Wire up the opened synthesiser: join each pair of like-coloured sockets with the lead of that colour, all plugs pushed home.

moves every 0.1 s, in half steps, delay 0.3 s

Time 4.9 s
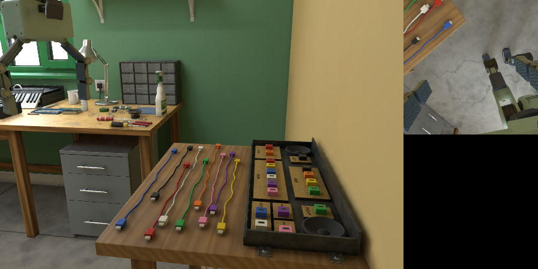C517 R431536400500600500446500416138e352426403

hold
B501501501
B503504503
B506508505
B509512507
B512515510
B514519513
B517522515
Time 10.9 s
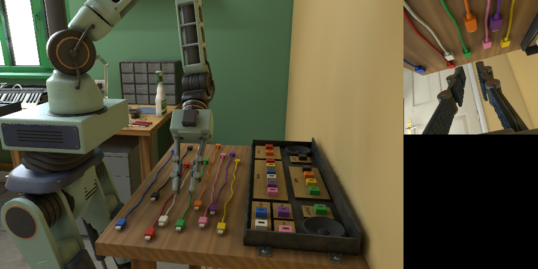C517 R491583412490565424599499486023e481451484

hold
hold
R498514484500502500500
R494526470
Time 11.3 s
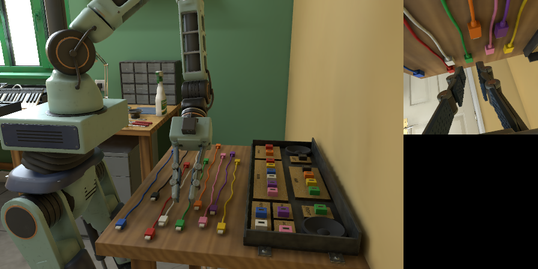C517 R490586411490564424599500487023e485456486

R494530469502502500500
R495526476502502500500
R495522478
R498518482
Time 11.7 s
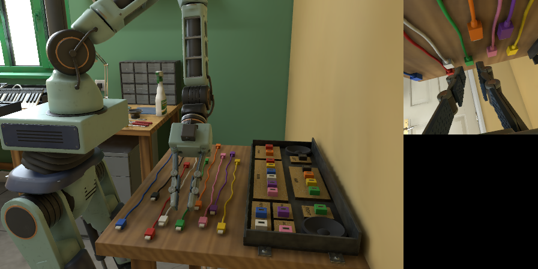C517 R490589407489564424599500486022e488460486

R498510488
R499504496500500500477
hold
hold
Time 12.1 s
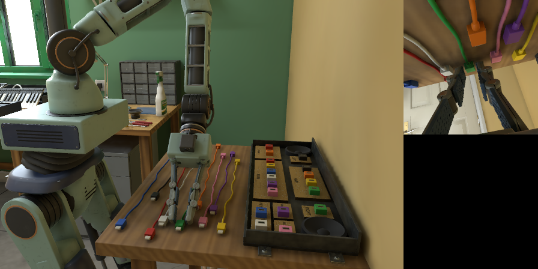C517 R489594403488564424599501485023e492466486

hold
hold
hold
hold
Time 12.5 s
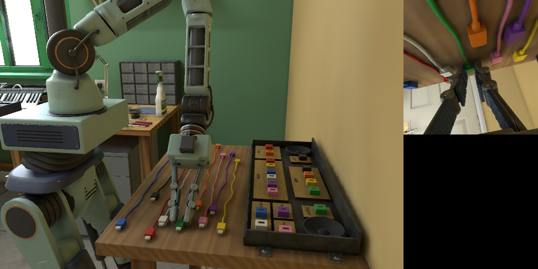C517 R489594402488564424599501485015e492466486

hold
R500474500516500498500
R504450499531500494500
R510444499543500493500
R522450501546500494500
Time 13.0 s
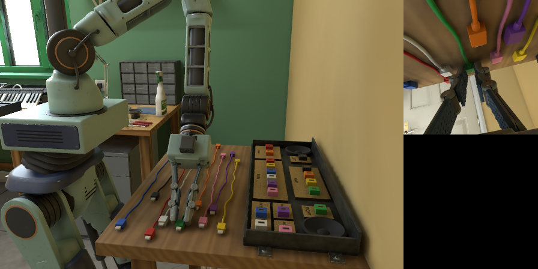C517 R489594402488564424599501485015e492466486

R538460501546502494500
R558472499545502492500e433454382
R572482499547500492500e456482395
R585490501549500492500e477502396
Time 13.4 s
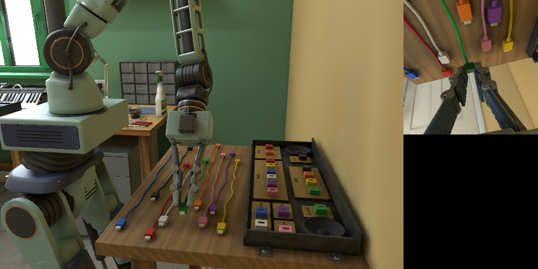C517 R491584403492583446599500486015e476442464

R595494502553500491500e490522390
R601496501557500491500e499540381
R607494505561500490500
R607492505561500488500
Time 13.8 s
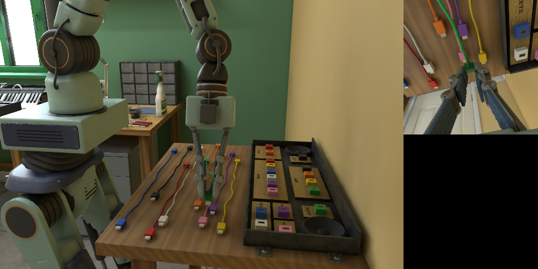C517 R506579403496597477599500484015e466437440

R607492505561500488500
R607494503561502488500
R607496503561502490500
R599506500549502492500
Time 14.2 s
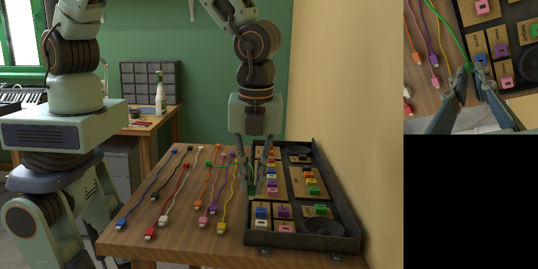C517 R528577403502598519599501484015e467448415

R587520499537502493500
R568526499522502495500
R554524497
R532512500
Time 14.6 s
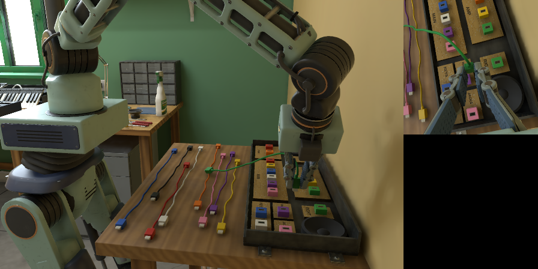C517 R551576402508582556599501484015e476475396

hold
hold
hold
R500502502
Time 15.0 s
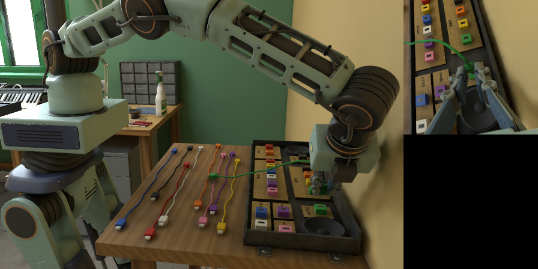C517 R563580402510576564599500484015e483492395

hold
R500510502
R498520502502500500500
R500524500
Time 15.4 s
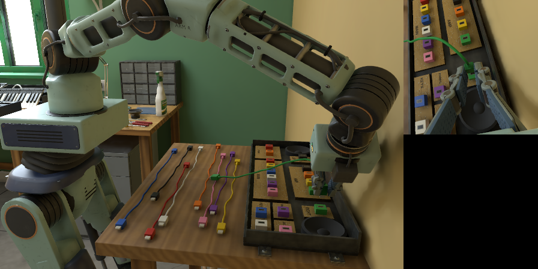C517 R563580402511577563599500483015e483492395

R500520500
R500518500
R500516500
R500514500
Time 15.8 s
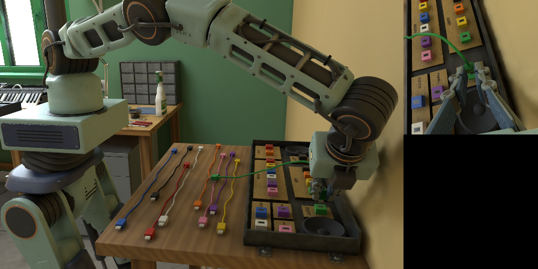C517 R563584402511576564599500483015e484495395

R500516500500500500500
R500520500
R500524500
R500528500
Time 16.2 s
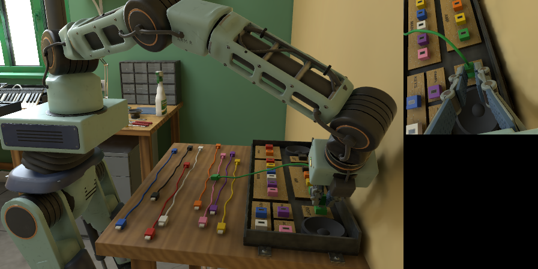C517 R563586403511576565599500483015e484497395

R500532500
R500526500
hold
hold
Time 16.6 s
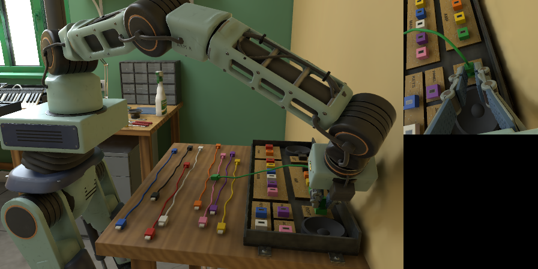C517 R563588403511575565599500483015e485499394

R500520500
R500516500
R500510500
R500506500496500502510
R500504500498500502509
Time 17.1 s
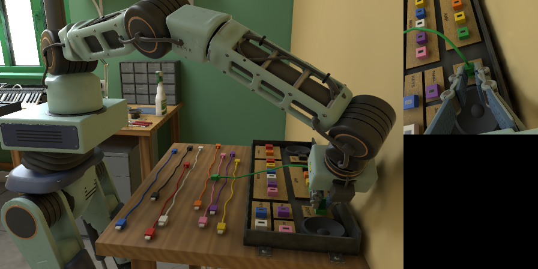C517 R563588403511575566599500484015e485500394

hold
hold
R500496498
R498484496498502496500
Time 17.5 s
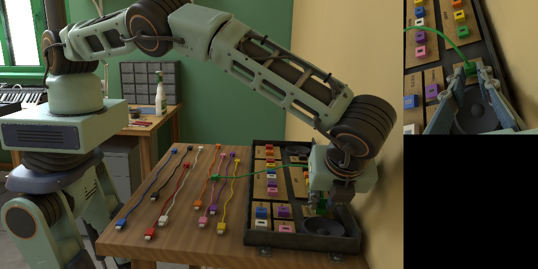C517 R563589403510575565599501483024e485499395

R497468492497504490500
R495458491496506486500
R493460489496508484500
R485462490495516476500
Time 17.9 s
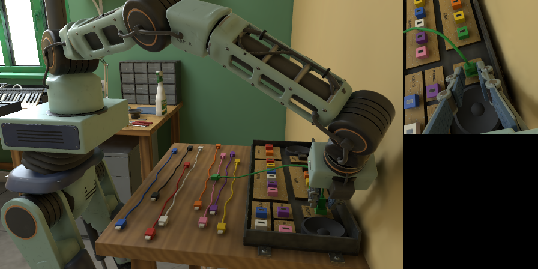C517 R562586402513576564598498482024e484497394

R477462491492524469500
R455468494490526471500
R434478502494522481500
R421488510499518490500
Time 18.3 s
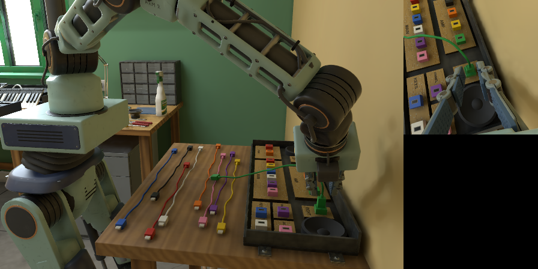C517 R560578400530575559595483473024e473482390

R415494515500514498500
R411496515500512500500e430454507
R411496515500510500500
R413494513502510502500
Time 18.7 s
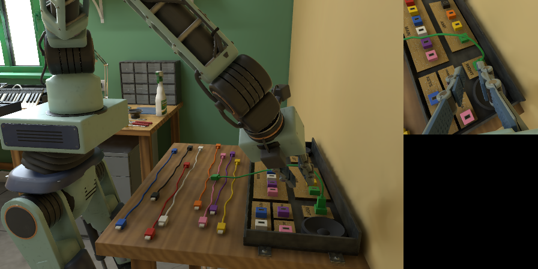C517 R546573400549572549586469459024e451465387

R415494513502512504500
R424494524510518517500
R442494540525530537500
R468494550536540558500
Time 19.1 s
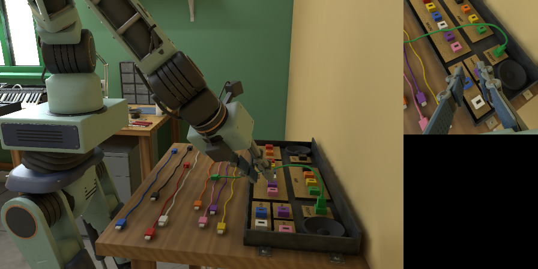C517 R526572403553572544582469451024e435456389

R491494554539544570500
R503492552536544576500
R507492554532546579500
R507492554526548579500
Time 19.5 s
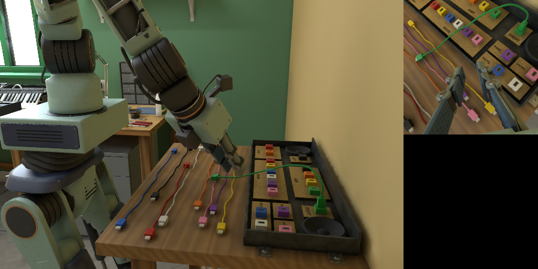C517 R516570412541578546571504430024e435446398

R505492554520548580500
R505492552516548579500
R504492550510548579500
R504492550504548582500
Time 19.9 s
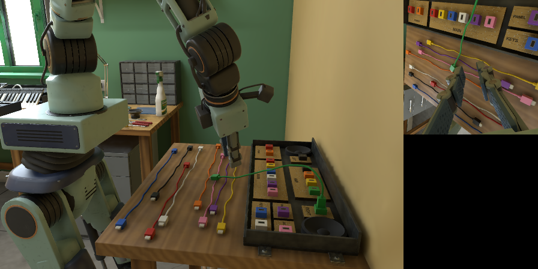C517 R517568423512583555526551418024e455444411

R505496554501548585500
R503510552496544583500
R498530551492544582500
R495552543489538570500
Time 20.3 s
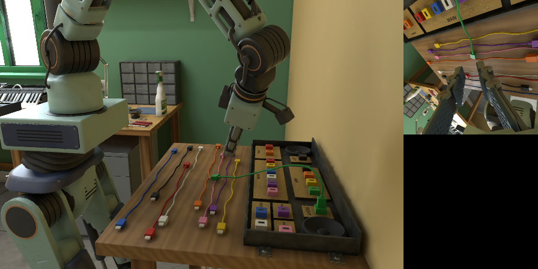C517 R518567434484578561463552423024e471449418

R492572535487530554500
R491576525488522536500
R492564515491514521500
R495540507493508511500
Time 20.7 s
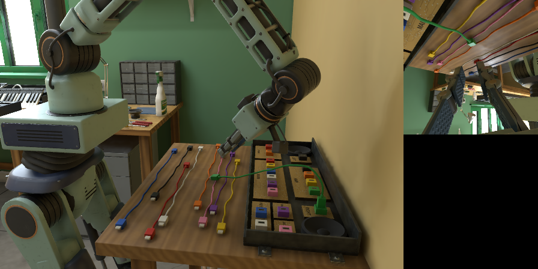C517 R517575444461566564422514439024e487462423

R499516504
R500502500
hold
hold
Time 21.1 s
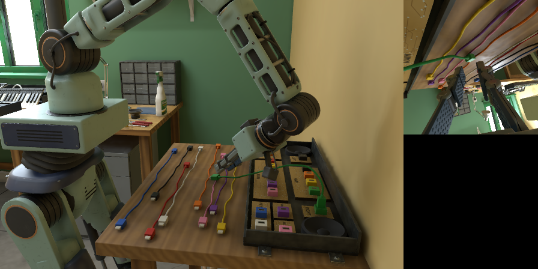C517 R516586447457564564416498446024e495473425

hold
R495502509502488498503
R490504517501476496500
R485506526501466494500
R485506528503464494500
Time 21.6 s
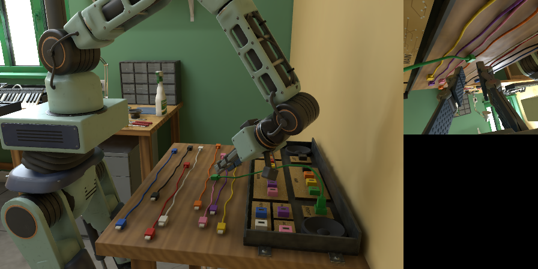C517 R516586447458564564416499446024e495472425

R485508526506466497500
R488512520504472499500
R491518511502482500500
R495522507502492500500
